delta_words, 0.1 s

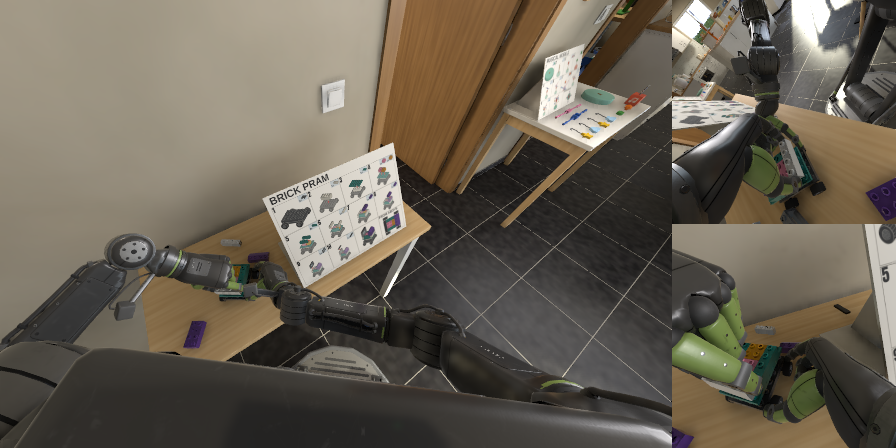R -243 632 251, -73 68 -1, -2 0 100, 50, tips 17 3 125, 16 93 126, 7 44 67, -10 41 60, -22 41 54. L -281 564 208, -1 100 8, -100 -1 1, 39, tips 15 -10 125, 15 -83 125, 6 -45 62, -10 -43 56, -22 -42 51. Base. Camera 1425, 0 81 59, 100 0 0

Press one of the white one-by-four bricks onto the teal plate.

R down 6 near 1 tipaway 0 close 15t498507500i500493501m500500501r500500501l500500500 L left 1 down 11 away 4 tipaway 0 close 15t501482498i502517498m500500500r500500500l500500500 B500500500
